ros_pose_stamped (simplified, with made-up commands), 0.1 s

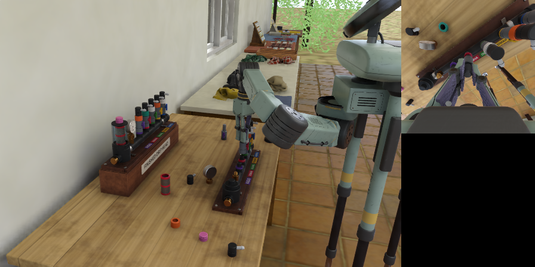R 532 -60 967, 0 0 -100, -69 -73 0, 13. Base. Camera 559 1189 1459, 10 -93 -36, -99 -12 2
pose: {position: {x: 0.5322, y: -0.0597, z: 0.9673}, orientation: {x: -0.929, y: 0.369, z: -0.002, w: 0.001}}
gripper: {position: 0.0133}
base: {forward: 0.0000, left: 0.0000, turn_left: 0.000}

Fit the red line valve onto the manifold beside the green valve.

pose: {position: {x: 0.5324, y: -0.0598, z: 0.9670}, orientation: {x: -0.928, y: 0.374, z: -0.001, w: 0.000}}
gripper: {position: 0.0069}
base: {forward: 0.0000, left: 0.0002, turn_left: 0.000}
